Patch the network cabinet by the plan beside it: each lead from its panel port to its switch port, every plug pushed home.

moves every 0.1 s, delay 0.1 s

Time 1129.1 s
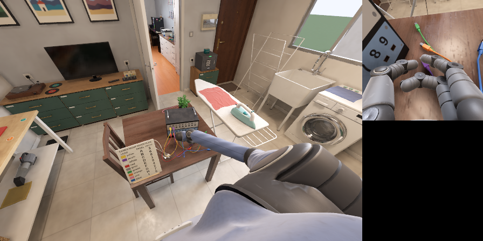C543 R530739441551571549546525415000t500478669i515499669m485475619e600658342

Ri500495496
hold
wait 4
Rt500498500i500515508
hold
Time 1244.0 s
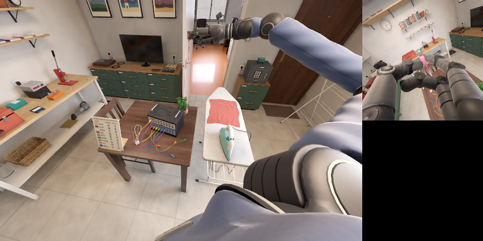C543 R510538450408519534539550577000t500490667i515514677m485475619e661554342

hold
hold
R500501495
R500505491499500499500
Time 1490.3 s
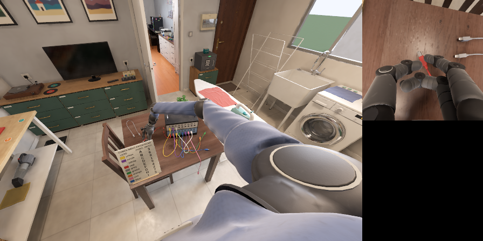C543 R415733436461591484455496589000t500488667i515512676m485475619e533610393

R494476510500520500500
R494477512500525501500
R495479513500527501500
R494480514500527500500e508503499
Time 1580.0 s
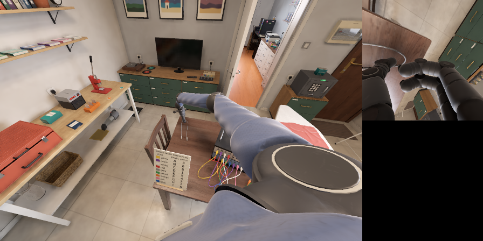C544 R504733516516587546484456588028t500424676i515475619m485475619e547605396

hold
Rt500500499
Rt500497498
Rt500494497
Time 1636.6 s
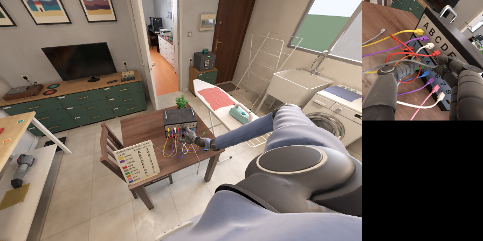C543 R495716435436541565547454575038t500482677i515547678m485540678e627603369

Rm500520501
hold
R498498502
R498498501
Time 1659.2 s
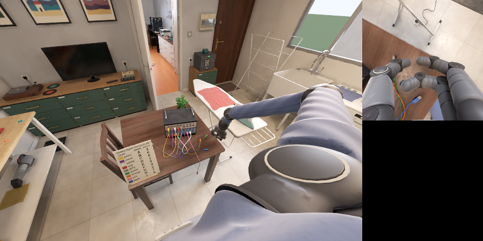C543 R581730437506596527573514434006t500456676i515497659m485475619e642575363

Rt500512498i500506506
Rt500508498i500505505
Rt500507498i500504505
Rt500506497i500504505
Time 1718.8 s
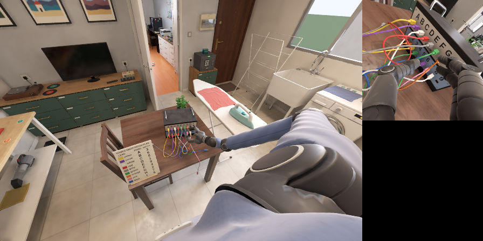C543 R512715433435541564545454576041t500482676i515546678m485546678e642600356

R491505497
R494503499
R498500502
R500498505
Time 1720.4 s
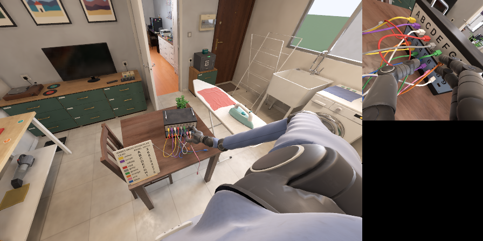C543 R510716436436541564546454576039t500482677i515548678m485540677e639604357

R497495507m500519501
R496495507i500499500m500519501
hold
R495497506m500519501
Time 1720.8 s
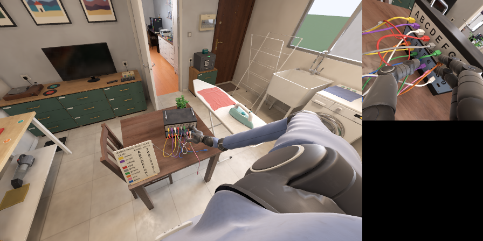C543 R509716437436541565547454576038t500482677i515547678m485538676e639604357

R494498505
R495498505500498500500m500519501
R497498506i500499500
Ri500498500
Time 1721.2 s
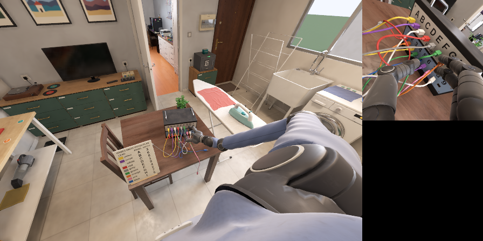C543 R509717437436541565547454576039t500482677i515547678m485539674e639604357

R498497506m500517501
R497497505i500498500m500516502
R496496505i500498500
Rm500515502
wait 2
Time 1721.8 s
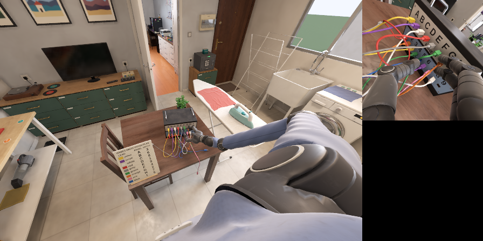C543 R509716437436541564547454576038t500482677i515546678m485539674e639604357

R497497497
R500496490e502495501
R507491490i500501500m500503503
R516486493m500497503
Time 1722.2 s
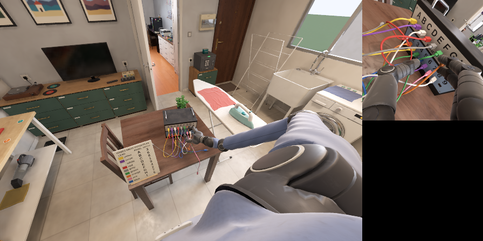C543 R510715434435541564546454576043t500482677i515545678m485549676e640602356

R522490492i500501500m500492504
R521498490m500499502
R514501493
R506501496m500503499
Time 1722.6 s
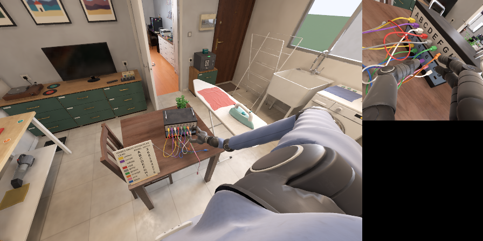C543 R518713431435541563545454577041t500482677i515546678m485545679e644596355

hold
hold
hold
hold
R491497502
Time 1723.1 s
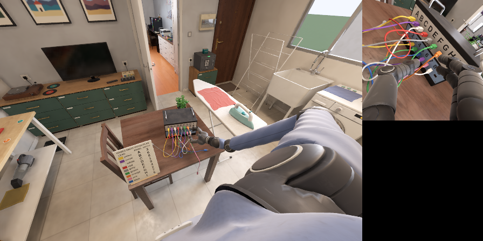C543 R519714431435541563545454577042t500482677i515546678m485546678e645596354

R483498505
R482501503500501500500
R487504499
R490505497
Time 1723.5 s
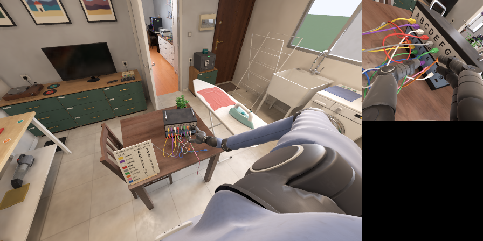C543 R513714433435541564546455576042t500482677i515546678m485547678e642600355

R491505497
R494503499
R497500503
R499498505
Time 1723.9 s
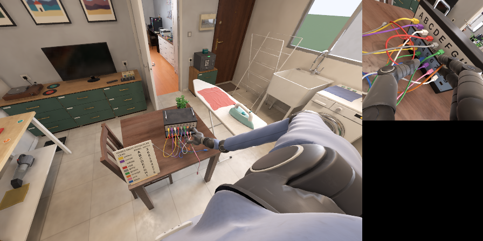C543 R510717433435541564546454576042t500482677i515546678m485547678e640603356

R499498504
R499497503
R499497503
R499497503i500501500
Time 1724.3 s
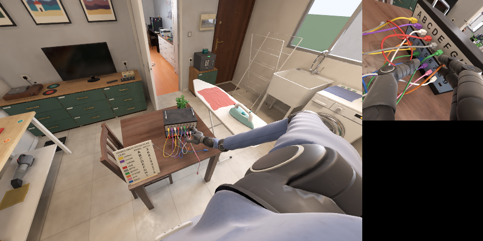C543 R510716435435541564546455576041t500482677i515545678m485546678e640603356

R498497504i500503500
R498497505i500506501m500504500
R498497505i500508501m500506500
R498498505i500511501m500509501
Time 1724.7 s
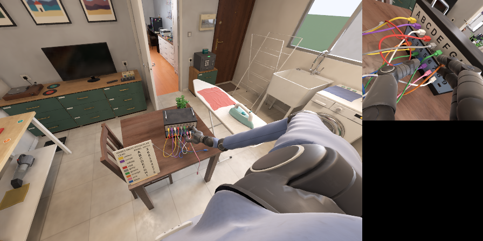C543 R509716436435541564546454576039t500482677i515543678m485543678e639604357

R499498506i500514501m500513501
hold
R500497507
R499496508
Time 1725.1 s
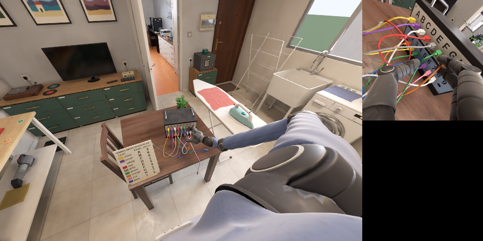C543 R510716436436541564547454576039t500482677i515544678m485544678e639604357

R499495508
R498495508i500504501m500504501
R497496508i500507501m500507501
R496497507i500511501m500511502
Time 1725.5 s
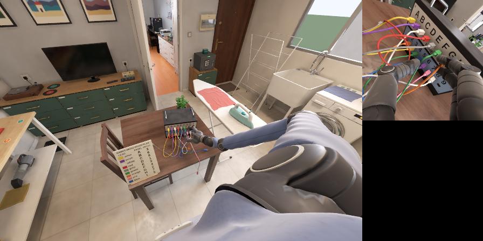C543 R509716437436541565547454576036t500482677i515541678m485541677e639604357

R495499506i500516501m500515501
R497499506i500519501m500518501
Ri500519500m500519500
R499498507
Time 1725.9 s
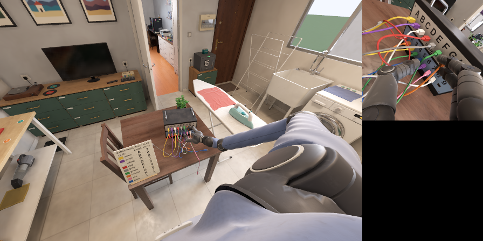C543 R509717437436541565547454575039t500482677i515544678m485543677e639605357

R499497508
R499496508
hold
R498496508
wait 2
R499496500e500494503
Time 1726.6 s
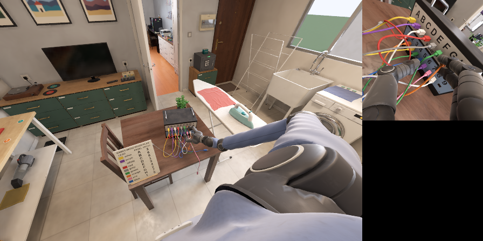C543 R509717437436541565547454576040t500482677i515545677m485544677e639605357

R502495492
R509490492
R519485493
R524488493i500488500m500492500
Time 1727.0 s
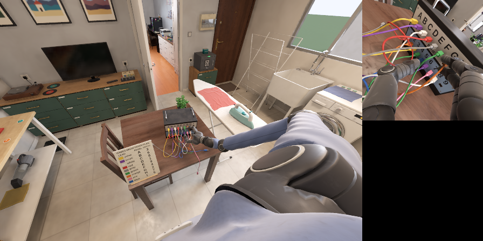C543 R512715433435542564546455576051t500482677i515558678m485553678e642600355

R521497490i500486500
R513501493i500489500m500489500
R505501496m500497500
Rm500501500
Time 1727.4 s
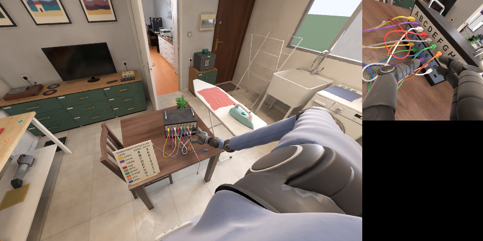C543 R518714431435541564546455576041t500482677i515547678m485545678e644597354

hold
hold
hold
R491496503
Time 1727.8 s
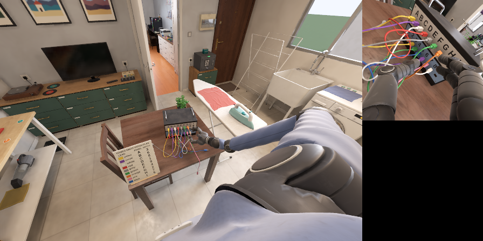C543 R519714431435541564546454576042t500482677i515547678m485546678e645597354

R483495506
R482498504
R487503500
R490505497
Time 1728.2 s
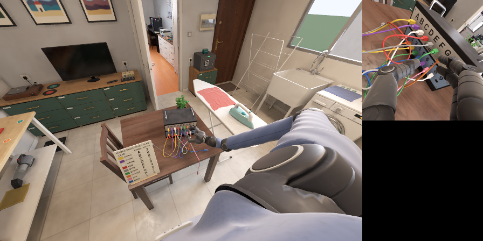C543 R513714433435541564546454576042t500482677i515547678m485546678e642600355

R492505497
R494503499
R497500502
R499498504
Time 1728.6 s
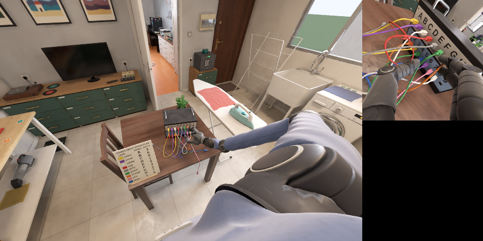C543 R510716433435541564546454576042t500482677i515547678m485546678e640603356

R499498505
R499498504
R499498503
R499498503m500501501
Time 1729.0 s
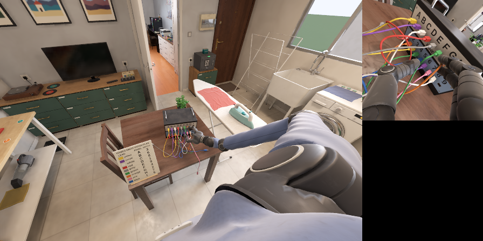C543 R510716435435541564546454576041t500482677i515545677m485546678e640603356

R499498504i500502501m500502501
R498497504i500505502m500504501
R498497505500499500500i500507502m500507501
R498498506i500510502m500510501
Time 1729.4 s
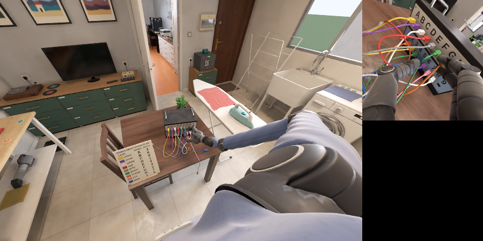C543 R509716436435541564546454576038t500482677i515543678m485543678e639603357

R499498507i500514501m500514501
hold
R499497507
R498496508
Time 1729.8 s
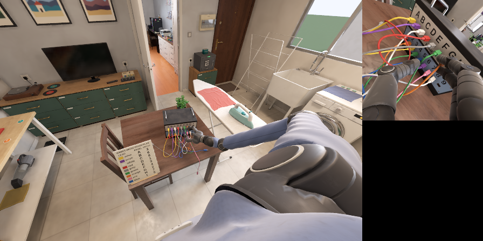C543 R510716437435541564546454576038t500482677i515543678m485543678e639604357

R498495508
R497495508i500505500m500504500
R496495508i500509500m500507500
R496497508i500513500m500511500
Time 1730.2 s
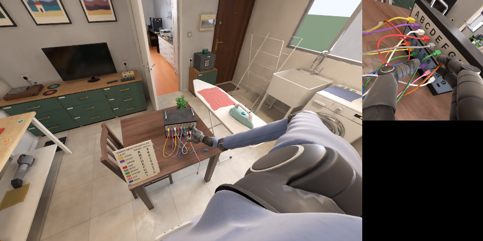C543 R509716437435541564546454576036t500482677i515541677m485541677e639604357

R495498506i500519501m500517501
R497499504i500519500m500519500
R499498505i500519500m500519500e497498504
hold
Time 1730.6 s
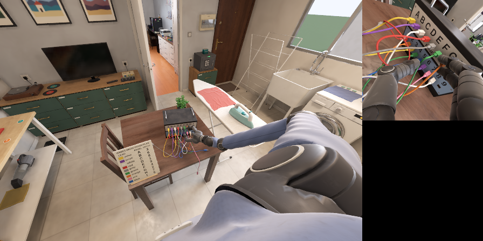C543 R509717437435541564546454576042t500482677i515547677m485546677e639604357

R501496507
R500496507
hold
hold
R500496498
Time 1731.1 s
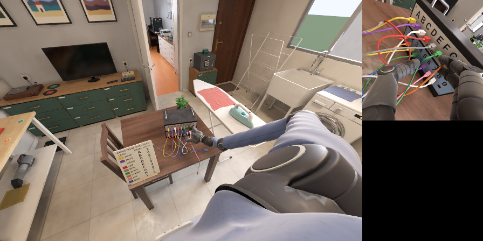C543 R509717437435541564546454576042t500482677i515547677m485547677e638604358

R502495491
R510490491
R519484493i500487501m500490501
R522490491i500485501m500484501
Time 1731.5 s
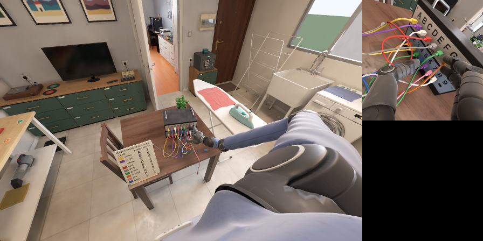C543 R512715434435541564546454576055t500482677i515561677m485560677e642599355

R519498490i500488501m500486501
R512501493m500497500
R505500497
hold
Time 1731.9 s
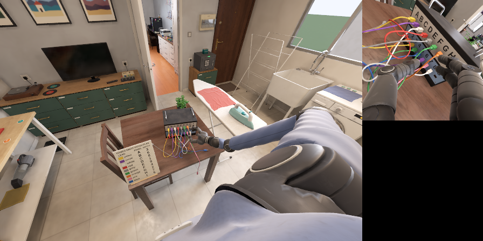C543 R518714431435541563546455577041t500482677i515546678m485545679e644597354

hold
hold
R503489497
R506479496
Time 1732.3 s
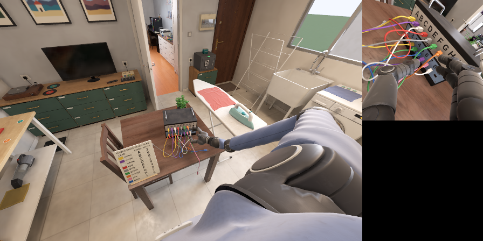C543 R519714431435541563546455577041t500482677i515546678m485546678e645595354

R507472496
R506472496
R506476497
R504483497
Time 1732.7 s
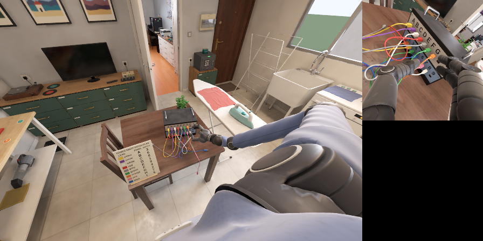C543 R522703430435542564546454576041t500482677i515546678m485546678e650586352

R501490498
hold
hold
hold
